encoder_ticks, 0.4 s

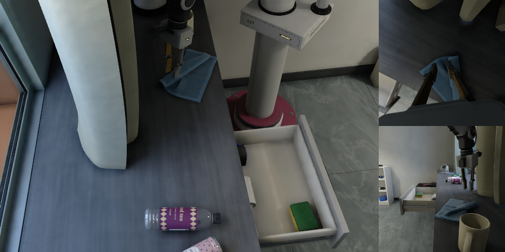R joints 5 38 78 0 51 1, 671 -54 250, 22 -2 -97, -9 -100 0, 30. Camera 1349 604 1179, -45 -39 -80, -62 78 -3
2101,2480,2938,2043,2626,2056,30

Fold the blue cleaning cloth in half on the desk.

2132,2540,2910,2047,2629,2034,36
